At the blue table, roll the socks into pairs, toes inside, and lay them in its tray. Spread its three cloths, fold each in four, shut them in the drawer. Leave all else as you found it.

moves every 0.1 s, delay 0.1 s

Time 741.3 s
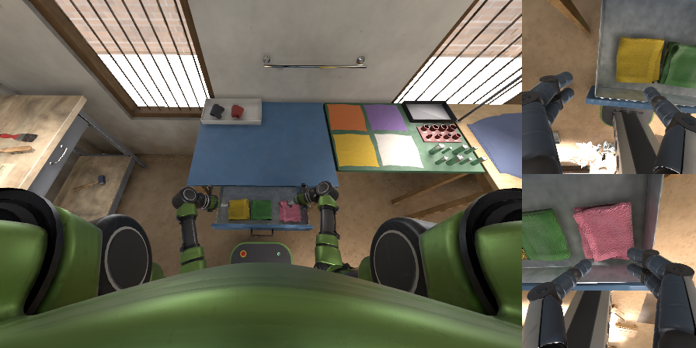C563 R547728322491600500600509498046t500468646i512531646m488531646e550653240 L440716320500599516600500500093t500556646i512446646m488446647e449650229 E500563

L463494502504498505500
L475496501503499504500
hold
hold
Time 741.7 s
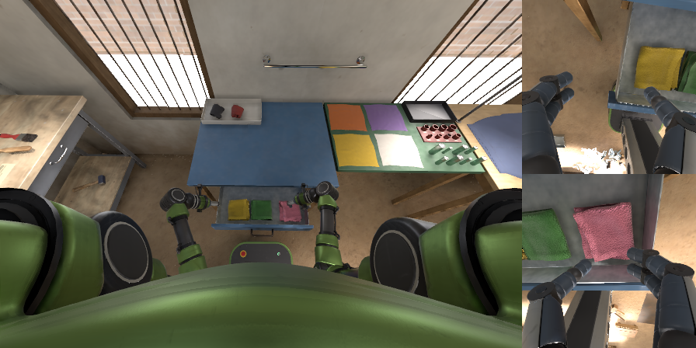C563 R547728322491600500600509498046t500468646i512531646m488531646e550653240 L429714320495598521600505502093t500556646i512446646m488446647e452651232 E500563

L500500499
hold
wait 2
R497497495500497497500
R493495491501493495500t500501500
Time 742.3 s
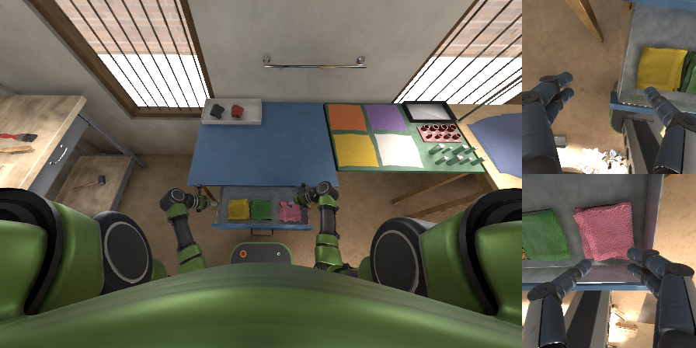C563 R547728322491600500600509498046t500468646i512531646m488531646e550653240 L428714320494598521600506502093t500556646i512446646m488446647e452651232 E500563

R490493487502490494500i500499500m500499500
R489492486502489493500i500499500
R489491486502488493500t500504499i500497500m500497500
R488492485502487492500t500501500i500500501m500500501
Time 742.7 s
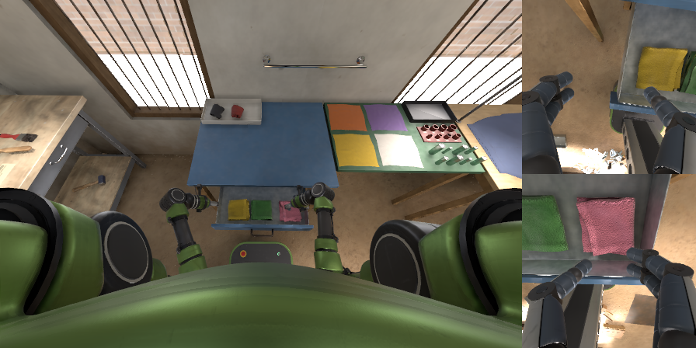C563 R544726318499600501600501509045t500469646i512531646m488531646e550652236 L428714320494598521600506502093t500556646i512446646m488446647e452651232 E500563

R487492485502486492500t500504500i500498500m500497500
R486493483502486491500t500500501i500499500m500499500
R485493483503485491500
R484495482503484490500t500499500i500499500m500499500
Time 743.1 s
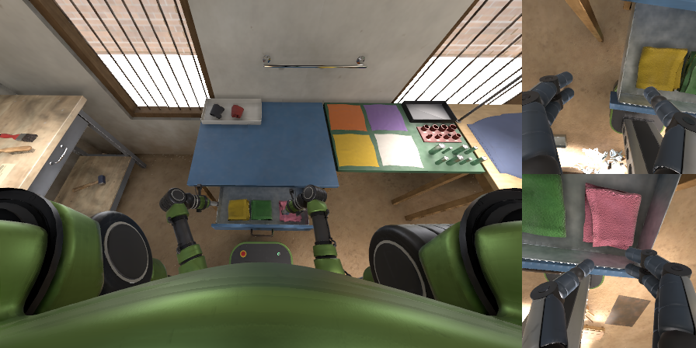C563 R539723312509600504596490526040t500471646i512529647m488529647e553651230 L428714320494598521600506502093t500556646i512446646m488446647e452651232 E500563

R483496482503484490500i500499500
R483497482503484490500t500501500i500498500
R483498481504483491500t500501500i500499500m500499500
R482499481506483492500
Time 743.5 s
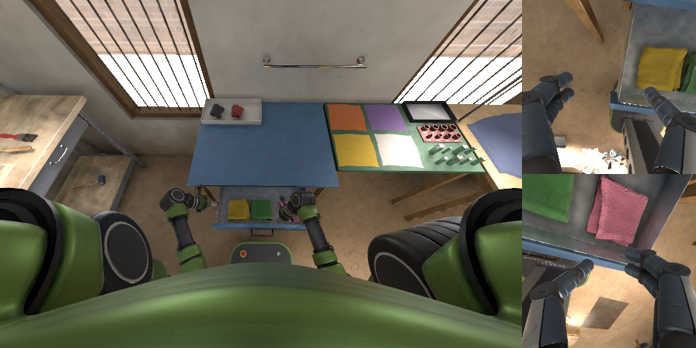C563 R533722307520597511587477543040t500471646i512528647m488528647e558650226 L428714321494598521600506502093t500556646i512446646m488446647e452651232 E500563

R481501480507482493500i500499500m500499500
R481502481508482493500t500501500
R480504481508482493500m500499500
R480505481508482493500
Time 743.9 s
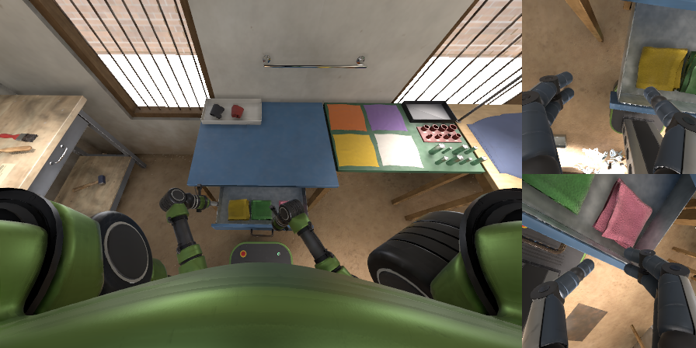C563 R527722300525594524573465558038t500472646i512527647m488527647e567648224 L428714321494598521600506502093t500556646i512446646m488446647e452651232 E500563

R480506481508482493500t500501500i500499500m500499500
R480506481509481493500t500501500
R479507482509481493500i500498500m500499500
R479508482509482493500t500501500i500499500
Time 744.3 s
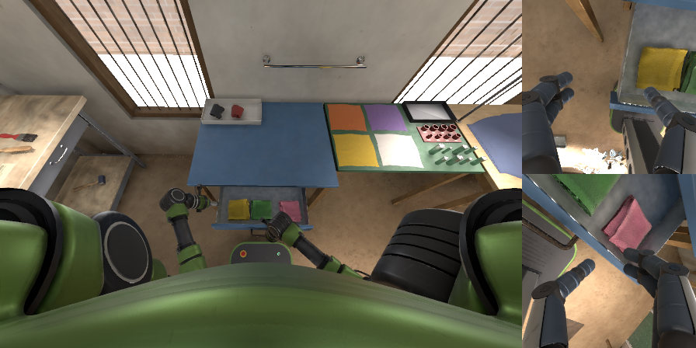C563 R520724295527588540555452569036t500473646i512526647m488526647e576647228 L428714321494598521600506502093t500556646i512446646m488446647e452651232 E500563

R480509482508482493500i500499500m500499500
R481509482508482494500t500501500
R481511482509483494500i500499500m500498500
R482513481510484495500t500501500m500499500
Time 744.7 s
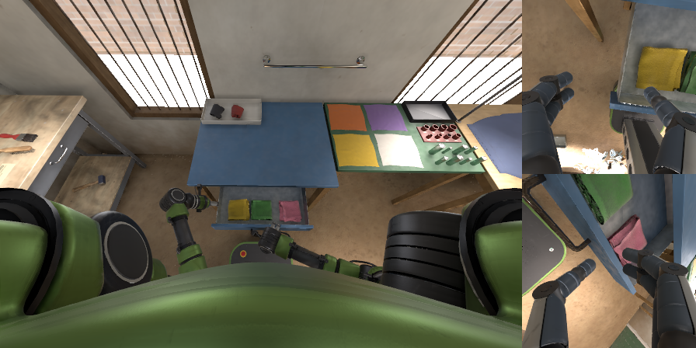C563 R513727289524581554535441573034t500474646i512525647m488525647e581648237 L428714321494598521600506502093t500556646i512446646m488446647e452651232 E500563

R482519481511485496500t500505498i500497499m500497499
R482523481511485497500t500501500i500499500m500499500
R482528481511486498500t500504499i500497499m500497499
R483530482511486499500t500499500i500501500m500501500
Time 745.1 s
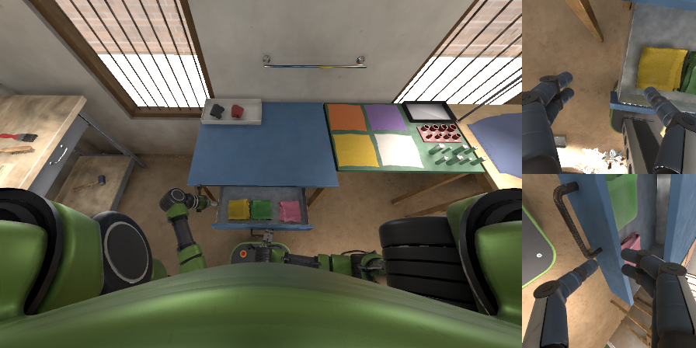C563 R506734283517571568518430569030t500476645i512523646m488523646e580649246 L428714321494598521600506502093t500556646i512446646m488446647e452651232 E500563

R486531484510487499500t500503500i500498500m500498500
R488529488509488498500t500499501i500501501m500501501
R491526493508489498500t500502500i500498500m500498500
R494523498507491499500t500500501
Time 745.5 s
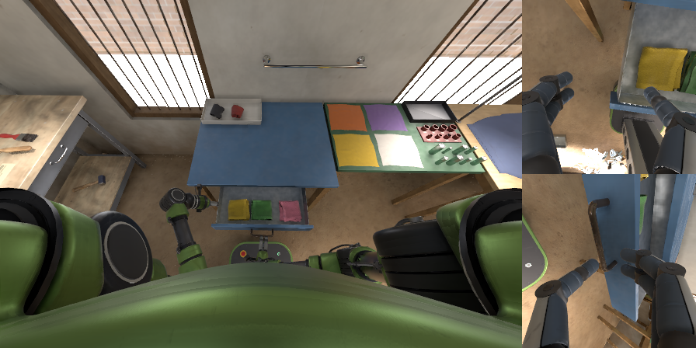C563 R501744278507561579506421561028t500478645i512523646m488523647e573651252 L428714321494598521600506502093t500556646i512446646m488446647e452651232 E500563

R497519508t500503499
R500516516t500499500i500499500m500499500
R501510514500499500500t500499500
hold
